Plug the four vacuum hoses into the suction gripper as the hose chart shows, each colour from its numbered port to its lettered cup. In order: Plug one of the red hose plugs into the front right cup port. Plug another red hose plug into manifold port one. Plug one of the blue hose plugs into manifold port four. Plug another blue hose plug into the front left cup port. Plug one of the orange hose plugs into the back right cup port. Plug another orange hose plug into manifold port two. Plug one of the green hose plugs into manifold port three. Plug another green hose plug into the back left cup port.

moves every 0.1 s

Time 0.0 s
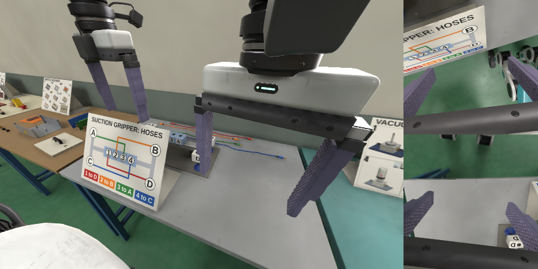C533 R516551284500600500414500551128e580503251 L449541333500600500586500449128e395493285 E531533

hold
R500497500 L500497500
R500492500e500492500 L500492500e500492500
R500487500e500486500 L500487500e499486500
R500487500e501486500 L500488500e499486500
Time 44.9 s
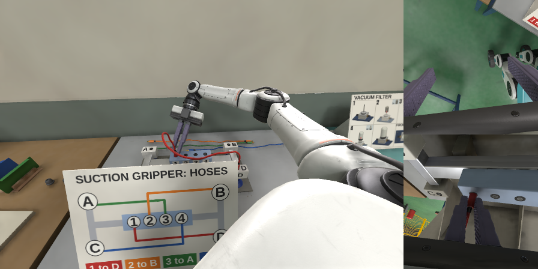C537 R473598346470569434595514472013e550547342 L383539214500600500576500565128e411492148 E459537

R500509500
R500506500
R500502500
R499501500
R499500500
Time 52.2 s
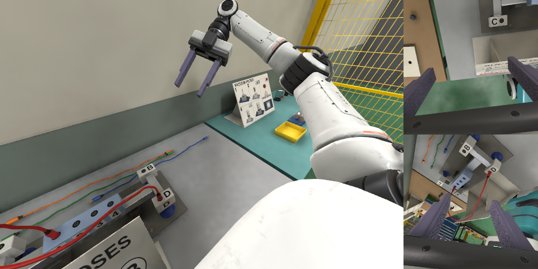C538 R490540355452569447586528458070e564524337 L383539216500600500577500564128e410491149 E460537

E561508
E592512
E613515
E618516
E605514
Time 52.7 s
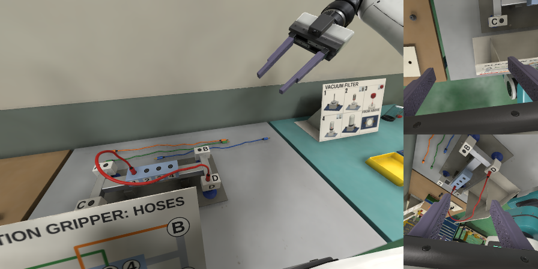C542 R555538343431569478553528420070e610523289 L393538277500600500599500517128e382490205 E490541

E576510
hold
hold
hold
hold
hold
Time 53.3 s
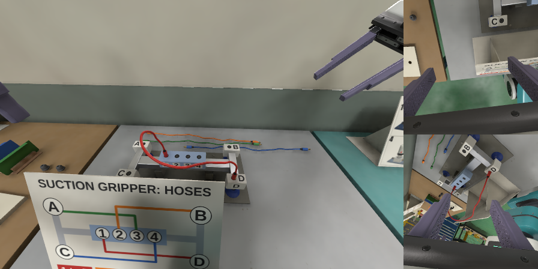C543 R577537329428569493536528411070e620522266 L405537297500600500600500496128e380489229 E502543

hold
hold
R504509501501501497500 L497500494505501496500
R509518503501503494500 L495501488510502492500
R512523503502503492500 L498504487513505488500
R514526504502503490500 L504506489515507487500
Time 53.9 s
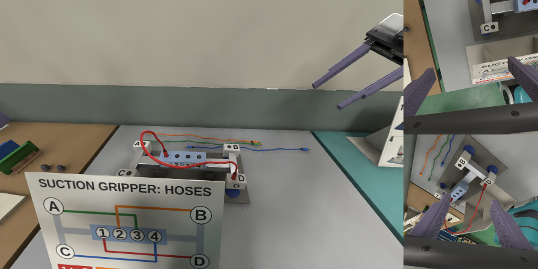C543 R581546330435576497535526410070e622524264 L404538293515598516599487490128e370503222 E502543

R513524504502503491500 L511506494513508489500e477556493
R511518503502503493500 L514505498510508491500e487540498
R511516502502503494500 L515504499509508493500e492531499
R511516503502502493503 L519503501510511493497e496521492
R514519504502502491500 L527502503512514491500e499514484
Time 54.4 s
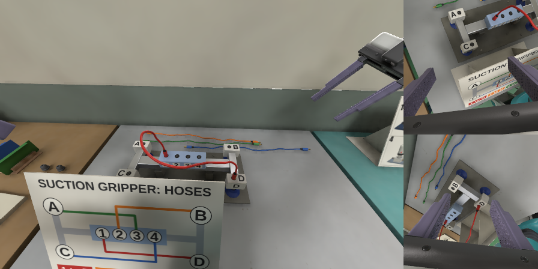C543 R587556332447585502534524409071e625526260 L413541292536588532591475468128e362526218 E502543

R515521504503503490497 L534499504514516490492
R515522504503503490500 L539497505514518492500
R516521505503503489490 L542495506514519493482
R516520507503503489500 L544493507513520493500
R516519507503503488495 L547491506513520495484
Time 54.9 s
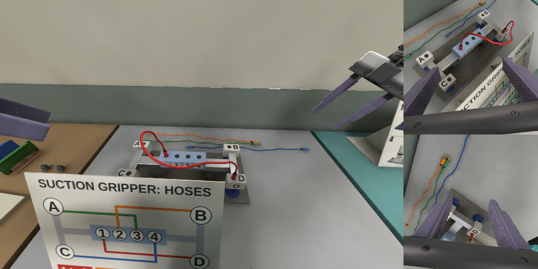C543 R596568335466594510534522409058e627528257 L436538295560572535569476431100e362532218 E502543

R516520508502504487500e501499497 L550490506512521496500
R517521510502504486491e499497501 L551491508510521498477
R517521511502504485500 L550495511507519500500e512523584
R518521511502505484492 L549499513504517503475e525513584
R520521510501506483500 L550505514501515508500e537502583
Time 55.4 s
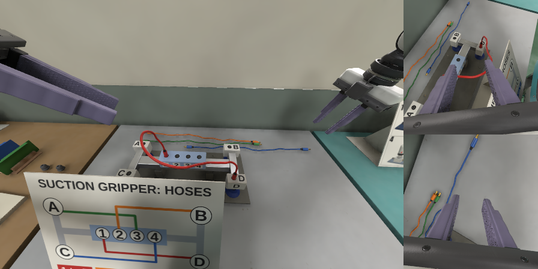C543 R606580340495599515531515406041e626528258 L464535301570569520538488408048e367542257 E502543

R520522509501506483495e497500504 L549512515499512514487e548490577
R519523509501506483500e495501509 L546518515498509519500e555480566
R517522508500506484500 L543521514499507522500e558474554
R515521507500505486500 L539522514501506523500
R513519508501504487500 L535524516503505523500e555468529
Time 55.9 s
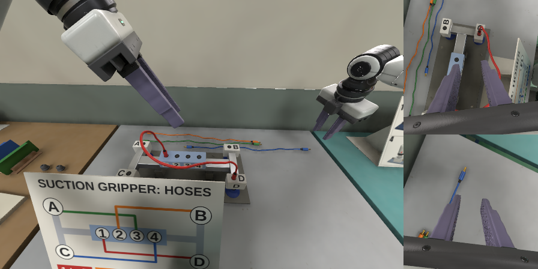C543 R616592345526595514525507403036e623528264 L488546309540591509525499403037e398531292 E502543

R512519510501503487500 L533527520505506523500e552466519
R512518511501504488500 L529530526506507522500e551470513
R511517512501504489500 L524534532505509519500e548484511
R509515513501504490500 L519536536504510516500
R508513513501504491500 L513538538504510514500
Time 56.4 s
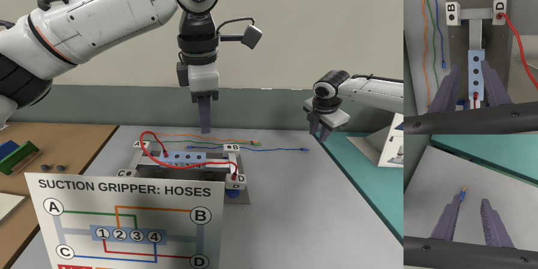C543 R622602352547587512518504402036e617531273 L502565325504599514506514401037e427519300 E502543

R508511511501503492500 L507540539503510513500
R507510510500503492500 L501542539502511512500
R506509509500504492500 L496543538501511511500
R505508508500504493500 L489543537500511511500
R505508508500504494500 L485543536500512511500
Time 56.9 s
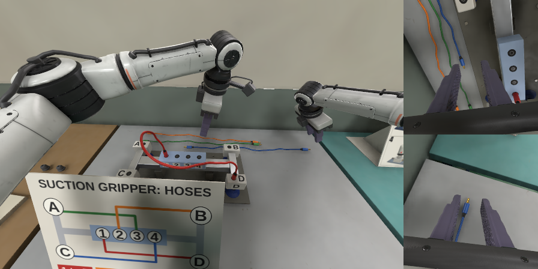C543 R625607357560580508511501401036e609535281 L501587346483597517482514403037e443528303 E502543

R505508506500504494500 L481543534500512512500e515518501
R504507506500504493500 L477543533499512513500e517518500
R504507505500504493500 L473543531498513513500e516520500
R503507503500503494500 L472540527498513513500
R502506502500502495500 L476531521498511511500
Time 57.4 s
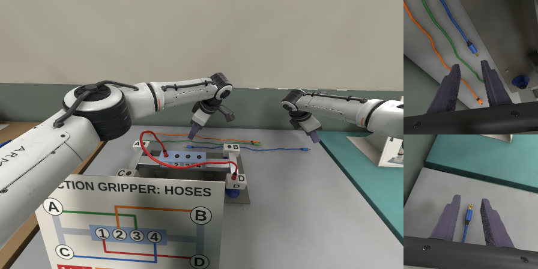C543 R628611359569572503505500400036e600539287 L488609362464591520457503410037e453538302 E502543

R501504501500502497500 L482521514499508508500
L490511507500504504500
hold
hold
hold
hold
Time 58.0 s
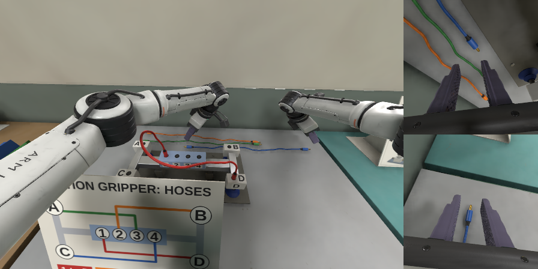C543 R628612359571571502503500400036e598541289 L485612365460589522452500412037e455541302 E502543

R499512500 L500512499499503500500
R499523499 L500524499499506500500
R498528498 L500528499500507499500
R498526499500500499500 L500526499500506499500
R499523499 L500523499
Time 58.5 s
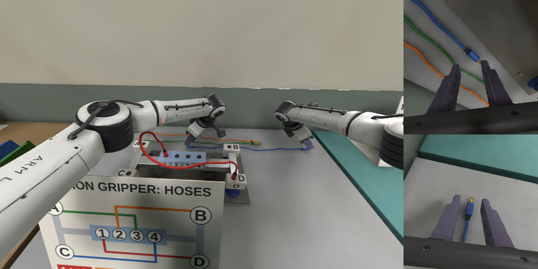C543 R627623359571570502503500400036e596547290 L485623365463589525444500417037e452547302 E502543

R500520499 L500520499500501500500
R500514500 L500514500
R500509501 L500509500
L500504500
hold
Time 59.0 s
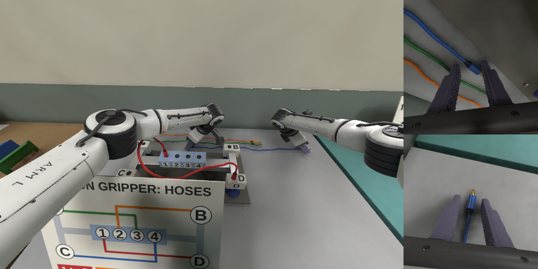C543 R627629359571570502503500400036e593552290 L484630365463589525443500418037e453551302 E502543

hold
R500502500500500501464 L501502500500500500489
hold
hold
hold
R500502500500500500500
